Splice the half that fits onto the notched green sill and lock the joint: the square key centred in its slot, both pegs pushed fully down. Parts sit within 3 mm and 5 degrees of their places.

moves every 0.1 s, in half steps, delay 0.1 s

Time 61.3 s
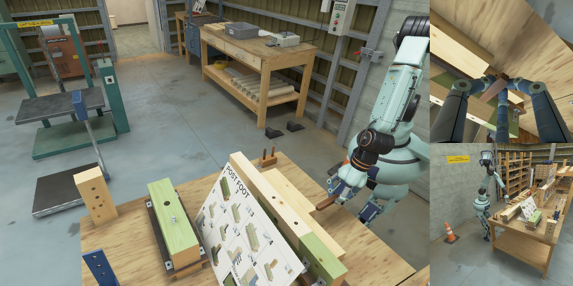C536 R605679408470595492550508414015t500480646i509509643m492509643e654549453

R437530481503506510500t501529483m501481494
R450522486504504508500
R466514489502502505500t501529483m500481495
R483506494t501527485i494481491m498483496
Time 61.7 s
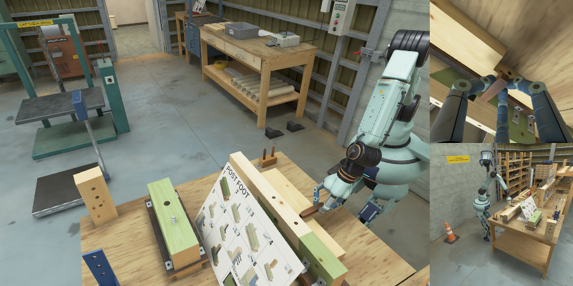C536 R592686404465594495546513412015t500480646i509509643m492509643e646557446

R494502498t501522489i498485495m497486498
Rt501522489
Rt501522489
Rt501523487
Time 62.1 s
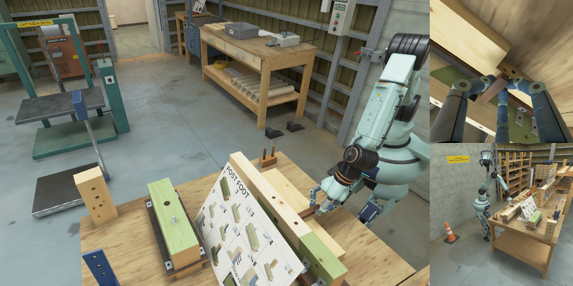C536 R590686403464593496546514412015t500480647i510509643m492509643e645559445

Rt501524487
hold
Rt501523488
R499500504
R494500515497502501500
R488502526497504503500
R482502519497504501500
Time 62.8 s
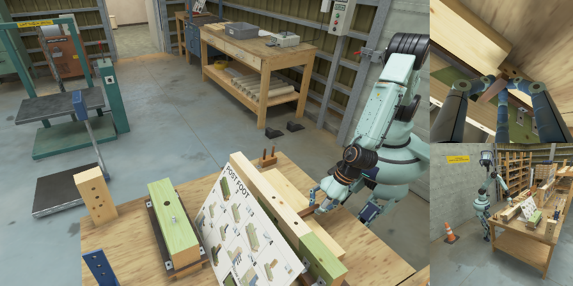C536 R589686405464593495545513412015t500480647i510509643m492509643e645558446

R477500504
R476500495
R476500491
R474500488
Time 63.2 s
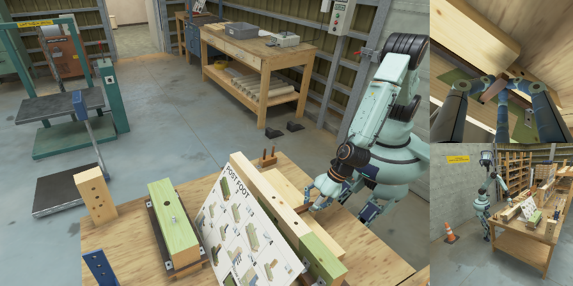C536 R585687407463593495544512411015t500480647i510509643m492509643e643559447

R473500488
R469500486
R465498485499500502500t501524487i498484494
R467498486
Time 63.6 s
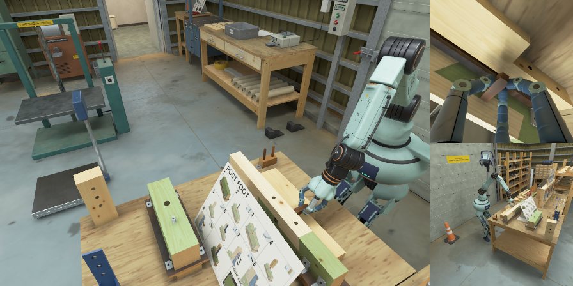C536 R579687404463593495544513411015t500480647i510509643m492509644e640562445

R471500487t501523487
R484500492
R494500498
Rt501524487i496484493m497485497
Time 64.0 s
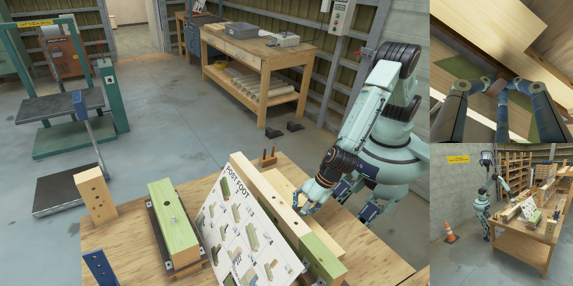C536 R573687401463593495544513411015t500480646i510509643m492509643e638565444

Rt501523488i497485494m497486497
Rt501518492i496492496m500493499
Rt500506498i499496499m499497500
Rt500499500i501500500m499500500
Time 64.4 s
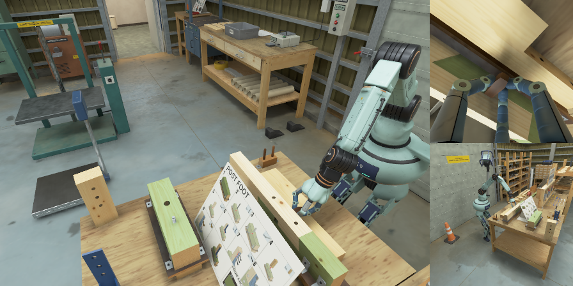C536 R573687401463593495544513411015t500480646i510510643m492509643e638565444

Rt500497500i503501500m497501500
Rt500496499i504501500m496502500
Ri504501500
hold
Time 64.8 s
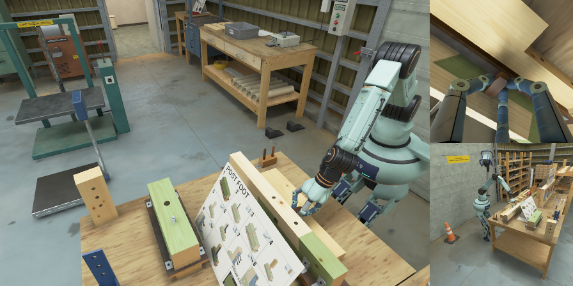C536 R573687401462593495543513411020t500476647i511511643m490510643e638565444

Rt500501500i503501501m495501501
Rt500501500i505501502m493501502
Ri506501503m493501502
Rm494501502
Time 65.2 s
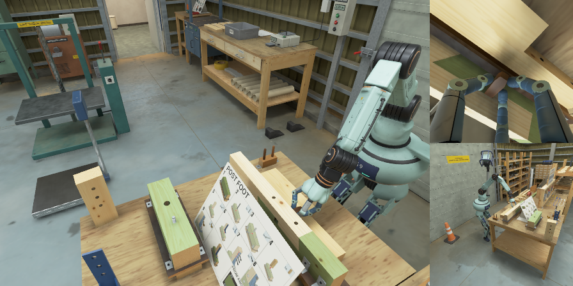C536 R573687401462593495543513411026t500476646i515512644m485512644e638565444

Ri504500502
Rt500499500
R502500501
R509500503503494499500
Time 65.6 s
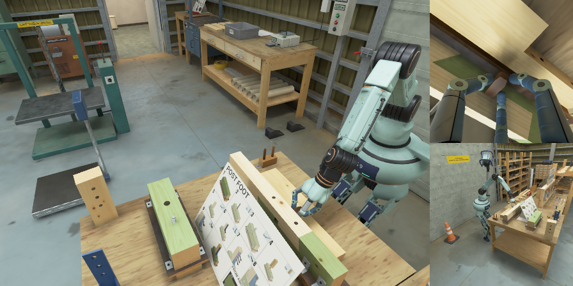C536 R573687401462593495543513411033t500475646i521512646m479512646e638565444

R519500507507484498500
R529500513510472497500m499500500
R538500518512462496500
R542500524514458497500
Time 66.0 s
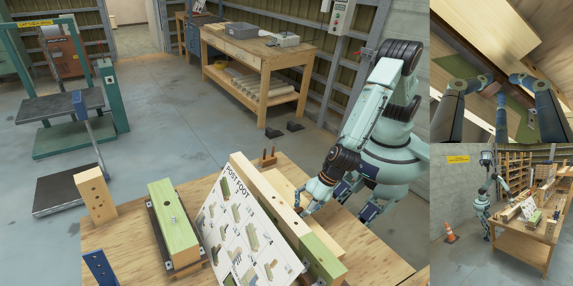C536 R578687403465593494557517419034t500475646i521512646m479512646e639563445

R537500527514458497500
R515498533514462497500
R492500538512468496500
R480500525508480496500
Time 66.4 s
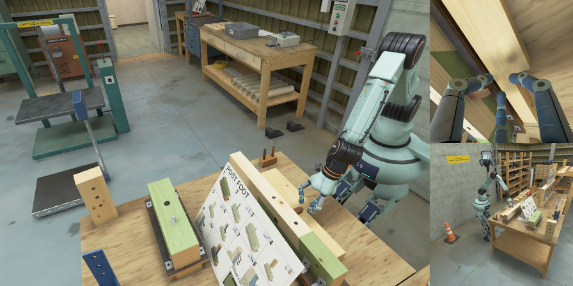C536 R583686410468595494578522442034t500475646i521512646m478512646e642559449

R478500509503490499500
R478500496500496500500
R479498492
R479498492
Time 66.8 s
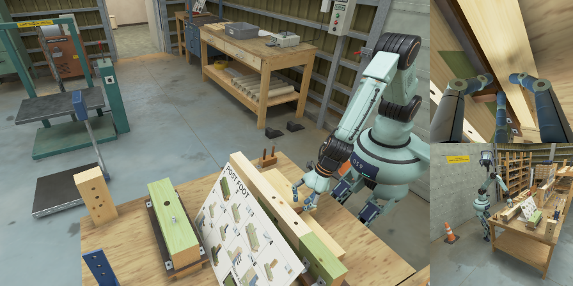C536 R578686411470595493583523449034t500475646i521512646m478512646e640560450

R480498490
R478498490
R478498490
R479500492
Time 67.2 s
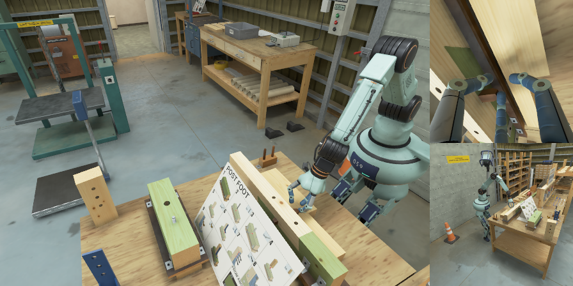C536 R574686409470595493583523449034t500475646i521512646m478512646e638562450

R485502494
R491500497
hold
hold
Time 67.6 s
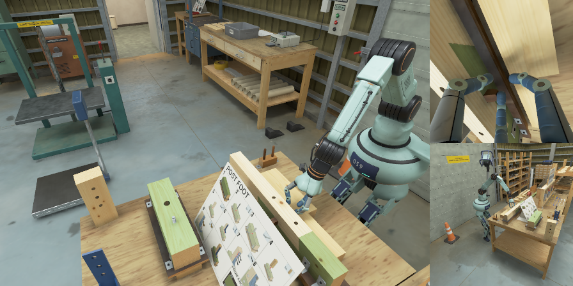C536 R571686408470595493583523449034t500475646i521512646m478512646e636563449

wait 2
R511486506
R522474517498504499500t500503500i498499500m502499500
R516472542492516497500t500505498i493496497m507496497
R503476567487530495500t500503500i498499500m502499500
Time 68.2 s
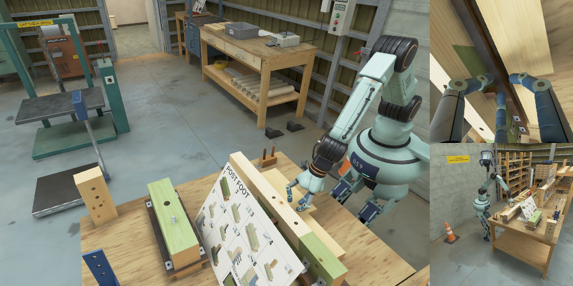C536 R573683410470595493582522448033t500475646i521512646m479512646e638560451

R491482582483538494500t500506498i491495497m508495497
R485486586482542491500t500499502i502501502m498501502
R483488587483544489500t500504499i494496498m506496498
R481488587485546488500t500497502i504503502m496502502
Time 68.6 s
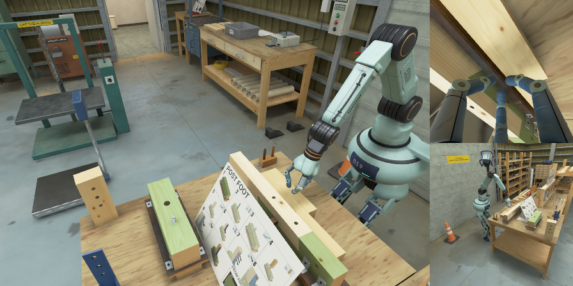C536 R572679426471595489566511426020t500481645i515508645m485509645e640554460

R481488587490546486500t500498501
R481488587493546485500
R479490586493546485500t500499500
R480490589495546485500
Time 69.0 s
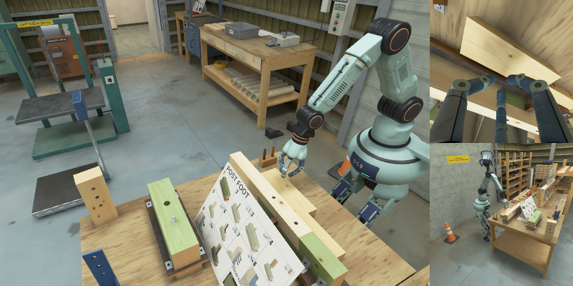C536 R569676443476597489541500409026t500479647i517510646m482510646e639553469

R480490589497546484500i501500500
R481490585499546485500
R479490586501548485500
R481488587501548485500
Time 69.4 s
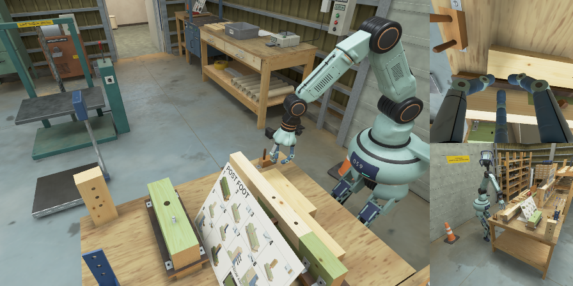C536 R564674464485599492502493400028t500478647i519511647m481511647e636553476

R481488585503546486500
R482490583503546486500
R481492580505544487500
R483496575504540489500
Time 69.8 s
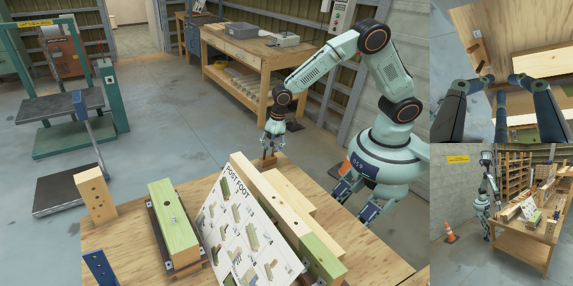C536 R561671483494600497466495406028t500478647i519511647m481511647e632556482

R488508549505528493500
R495520526503514497500
R499518508
hold
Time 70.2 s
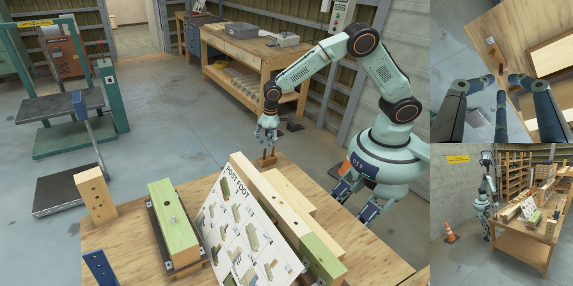C536 R558672494500600500447500415028t500478647i519511647m481511647e628560487

R498500499500500500500
hold
R500500500
hold
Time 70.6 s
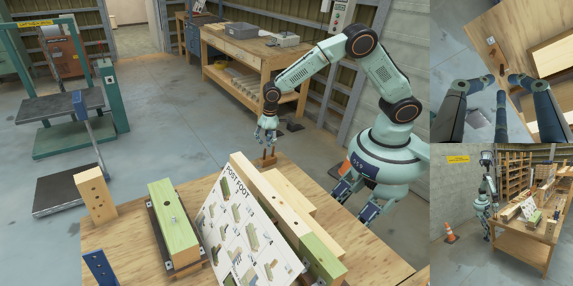C536 R558674495500600500446500416028t500478647i519511647m481511647e627560487

hold
hold
R499518497
R497534497
R497542497
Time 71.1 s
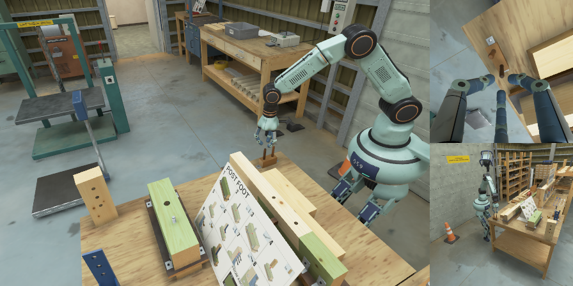C536 R558676494500600500446500416028t500478647i519511647m481511647e626561487

R499540497
R500536500
R500532500
R500520500
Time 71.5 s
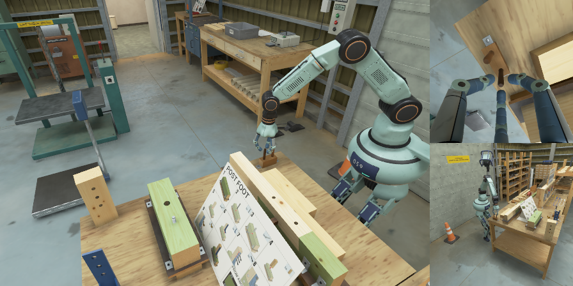C536 R558685494500600500446500416028t500478647i519511647m481511647e622565487

hold
hold
Rt500505500i495497500m504498500
hold
Rt500505500m504498500
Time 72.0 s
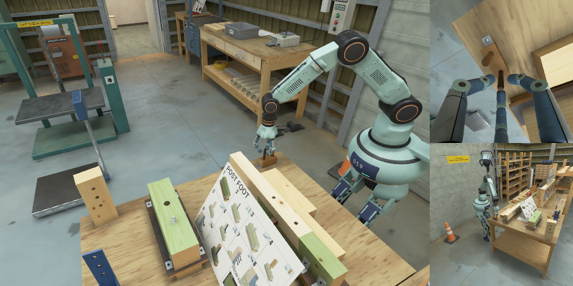C536 R558686494500600500446500416024t500480647i517510647m482510647e621566487

Rt500505500i495497500m505498500
Rt500505500i495497500m504498500
Rt500505500i495497500m504497500
Rt500505500i495497500m504497500
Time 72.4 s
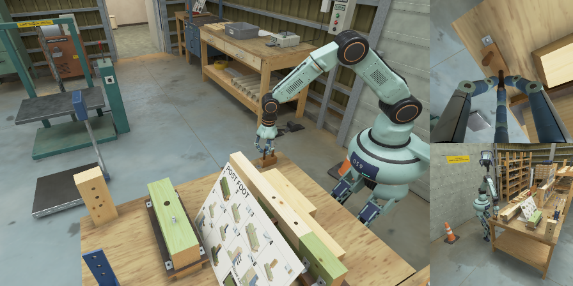C536 R558686494500600500446500416012t500487647i512507647m487508647e621566487

Rt500503500i495497500m505497500
Rt500505497i492495495m508496496
Rt500511493i485491489m515492490
Rt500516490i479488484m520488485
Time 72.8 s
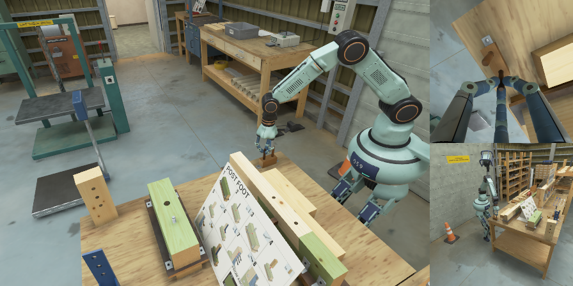C536 R558686494500600500446500416008t500488647i510505648m489506647e621566487

Rm519489486
Ri480490486
hold
Rt500514492
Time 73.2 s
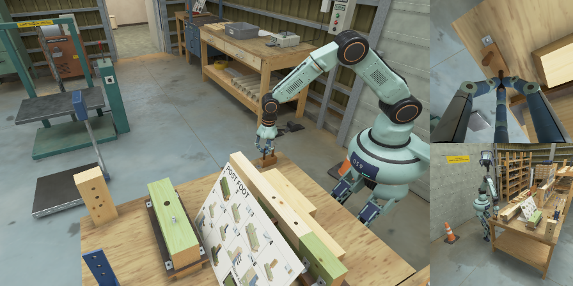C536 R558686494500600500446500416006t500489646i509505646m489506646e621566487

R500496500
R500480500
R500462500
R500448500
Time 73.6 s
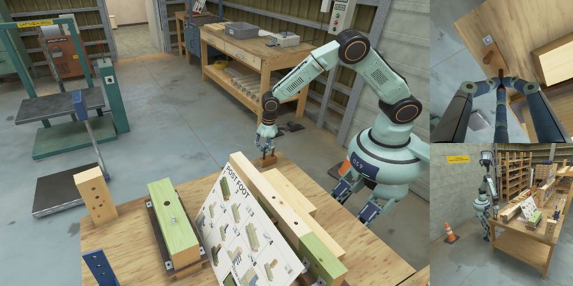C536 R558683494500600500446500416006t500489646i509505646m489506646e622565487

R498436499
R499420491
R501408479500498500500
R502412454500494500500
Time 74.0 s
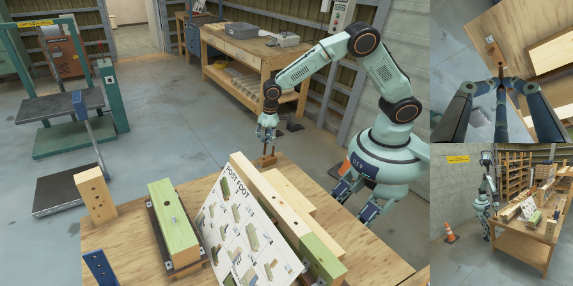C536 R557668493500600500446500416006t500489646i509505646m489506646e628559486

R502424430501490498500
R501440411501488498500
R502452403500488500500
R501460398500488500500
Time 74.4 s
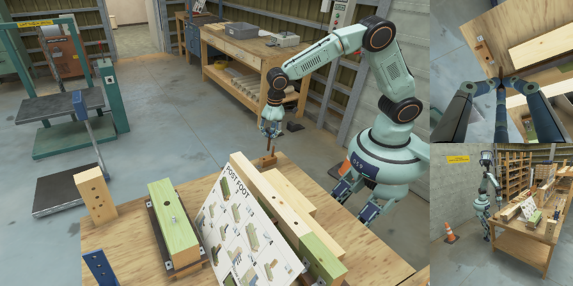C536 R558652476500600500453500412006t500489646i509505646m489506646e635553481

R504466397498488499500
R503474393498488499500
R502482392498486499500
R502492390500486500500
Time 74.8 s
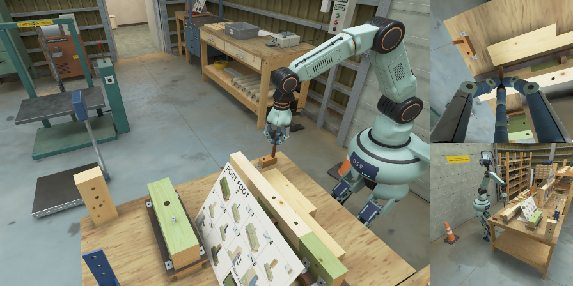C536 R559645454500600500461500408006t500489646i509505646m489506646e638553473

R503498393500486500500
R504504391498486499500
R503506393498488499500
R503508393498486499500
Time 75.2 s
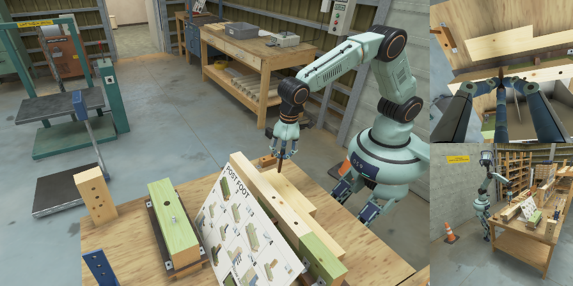C536 R559645430500600501471501404006t500489646i509505646m489506646e635557464

R502508390498486499500
R502508392499486502500
R503510393499486502500
R505510395498488499500
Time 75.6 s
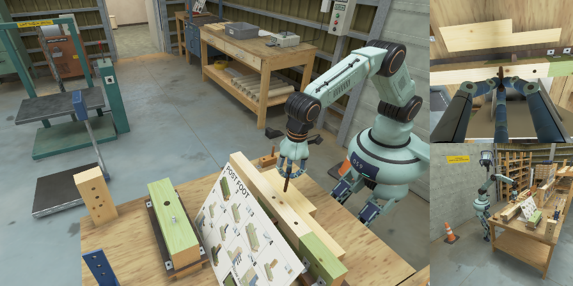C536 R560647406500600501481501402006t500489646i509505646m489506646e632565452

R503508405498490499500
R504506427497492501500
R503504452497494501500
R500502477500496500500
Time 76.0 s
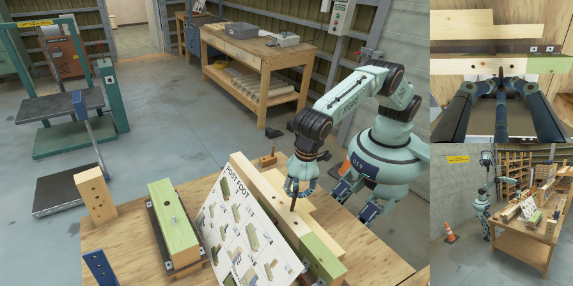C536 R560648387500600500488500401006t500489646i509505646m489506646e629577441

R500500494500498500500
hold
Ri481489486m520490487
hold
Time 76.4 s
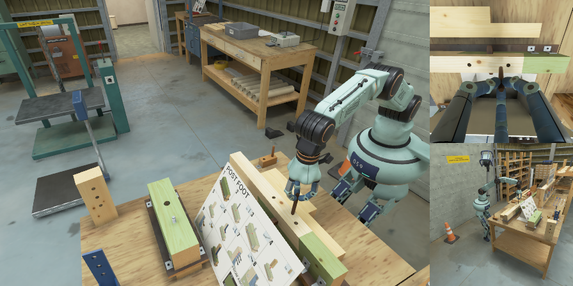C536 R560648386500600500490500401006t500489646i509505646m489506646e628579439

hold
R504506489498500499500
R510510480
R510512478498500499500
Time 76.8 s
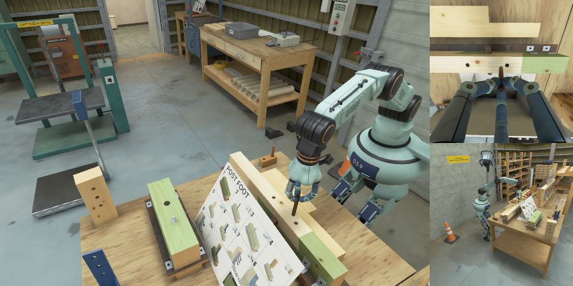C536 R561649384500600499490499401006t500489646i509505646m489506646e628580439

R509512482496500500500
R506516489
R502516494
R501516498
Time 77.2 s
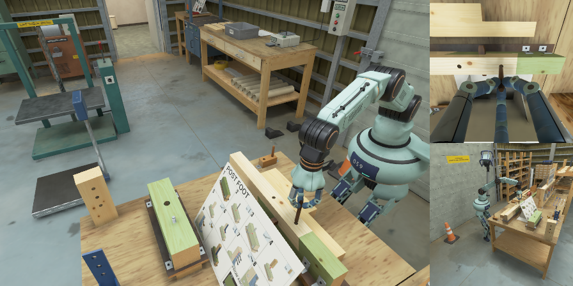C536 R563652381500600497490497401006t500489646i509505646m489506646e629580438

R500516500
R500510500
hold
hold
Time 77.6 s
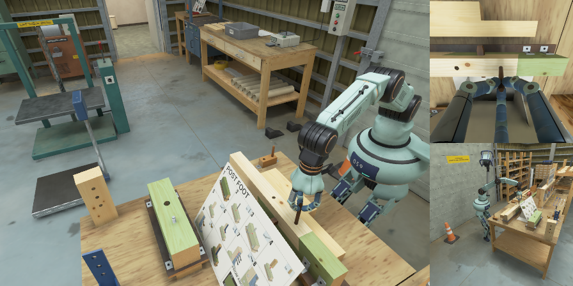C536 R563655381500600497490497401006t500489646i509505646m489506646e628581437

R500516500
R500532500
R500542500
R500544500
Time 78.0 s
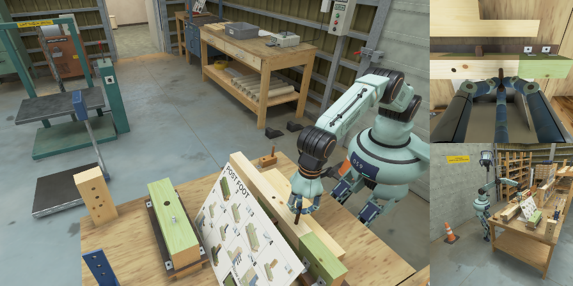C536 R563659381500600497490497401006t500489646i509505646m489506646e628582437

R500546500
R500544500
R500536500
R500526500
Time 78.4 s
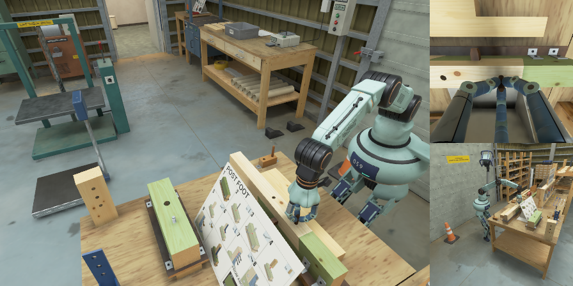C536 R563669381500600498490498401006t500489646i509505646m489506646e627584436

R500518500
R500514500
R500508500
hold
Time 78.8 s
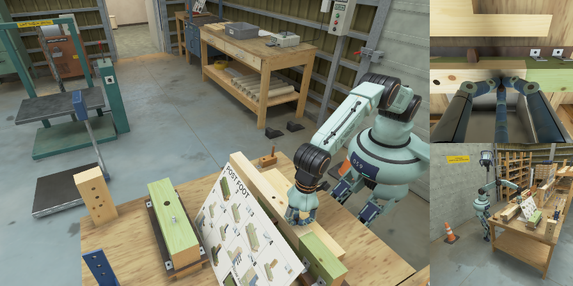C536 R563672381500600497490497401006t500490646i509505646m490506646e626586436

hold
Rt500507496i490494494m510494494
Rt500499500i499500500m501500500
Rt500498500i502501500m498501500
Rt500496500i503502500m497502500
R500504500t500491500i509505500m492504500
Rt500489500i510506500m491505500
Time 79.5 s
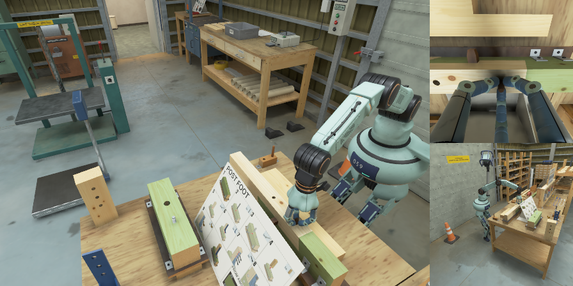C536 R563672381500600497490497401011t500487645i511506646m487507646e626586436

Rt500489501i511507500m491505500
Rt500491502i508505501m493504501
Ri504503501
Rt500502500i493496498m506497498
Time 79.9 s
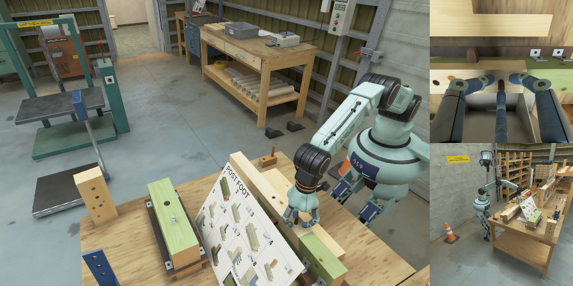C536 R563672381500600497490497401032t500478645i521512646m479512646e626586436

R500504500t500510497i485491494m515492494
Rt500516493i478487489m522488489
Rt500513494m517490491
Rt500493504i510506505m491505505
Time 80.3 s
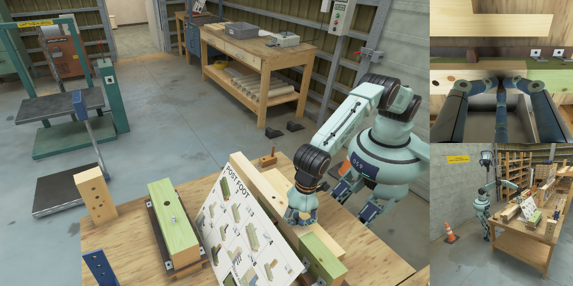C536 R562673381500600497490497401008t500487642i509505641m490506641e626586436

Rt500489505i512508506m488507506
Rt500488505i514509506m487508506
R499500502i506504502m495503502
Rt500494503m498502501
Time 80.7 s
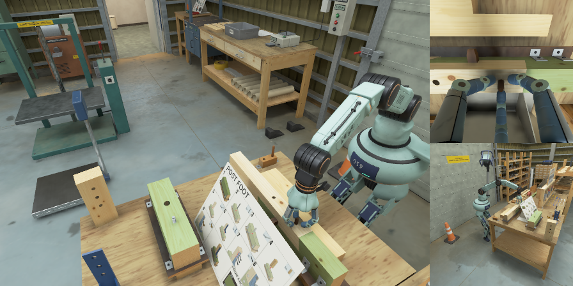C536 R563672381500600497490497401029t500479646i520511647m480511647e626586436

R500504500
Rt500496502i499499500m500500501
R500502500i498499500m501499500
R502488501
R502472507m502499499
R502464530499504504500t500502499
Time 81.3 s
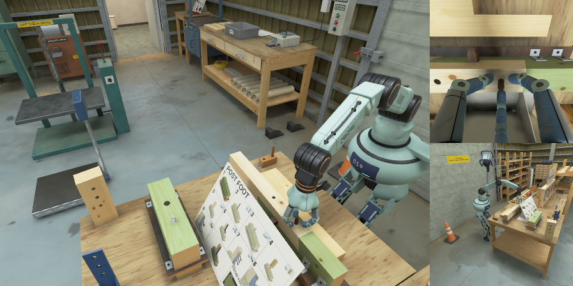C536 R563671381500600498490498401032t500475648i520511647m480512647e627585436

R502468558497508508500t500504499
R506482583496510511500
R505496596494512515500t500502499
R505502602494512515500
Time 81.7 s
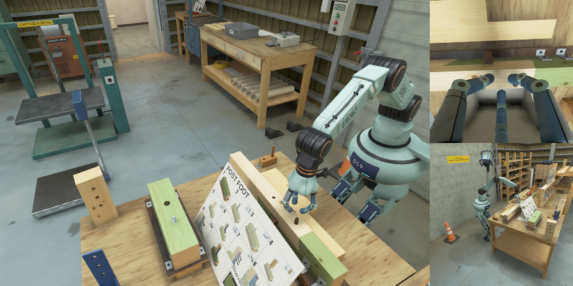C536 R563665392495600496485495401029t500477647i519511647m481511647e631572444

R507504603495512513500
R507504603495512513500
R507504603495512513500
R507504603496514511500
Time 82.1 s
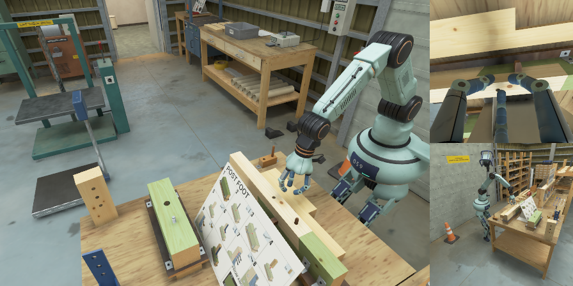C536 R564666414483598492477488403028t500478647i519511647m481511647e637558457

R506504600495514509500
R506504600497512503500
R505506602498512499500
R505506602500512496500
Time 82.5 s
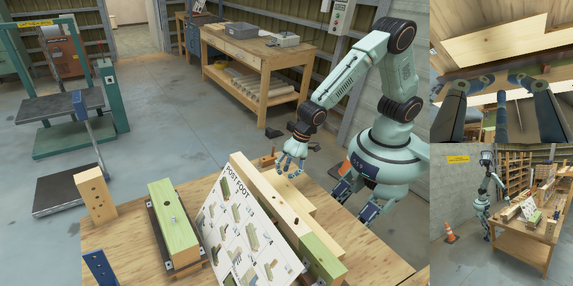C536 R566667437476596490468482407028t500478647i519511647m481511647e642551467

R504504599500512494500
R503504601502512490500
R503504601505512487500
R504504599506512485500
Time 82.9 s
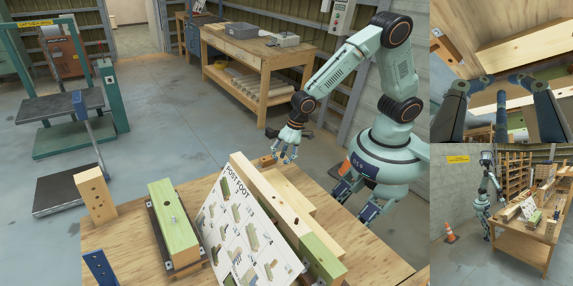C536 R567668459479597491459483410028t500478647i519511647m481511647e643549475

R503504601506514483500
R504504599506514483500
R504506599506512483500
R503506595506512485500
